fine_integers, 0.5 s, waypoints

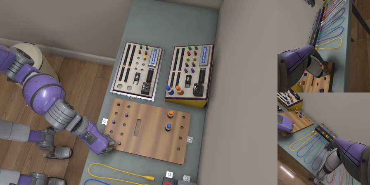R 362 -192 130, -10 0 -99, 99 0 -10, 96, tips 15 -12 123, 21 106 124, 4 106 125, -13 107 122. L 434 49 15, 33 27 -91, -63 78 0, 8, tips 15 -31 125, 15 -63 125, 6 -43 74, -10 -40 66. Base. Camera 572 -119 914, -4 37 -93, 100 7 -2
36163,-19196,12953,-21698,-21711,1138,9600,1493,-1203,12306,2112,10565,12424,394,10633,12532,-1255,10669,12163,43432,4860,1529,-9115,25650,2082,764,1526,-3063,12480,1527,-6308,12531,645,-4344,7405,-1043,-4036,6613,0,0,0

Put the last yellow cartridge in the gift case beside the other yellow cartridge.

36135,-19204,12972,-21697,-21709,1135,9600,1492,-1200,12307,2112,10562,12425,393,10631,12533,-1256,10666,12164,43581,4971,1417,-9221,25621,2084,211,1526,-3370,12386,1627,-5808,12531,638,-4336,7367,-1042,-4036,6623,2,-2,0
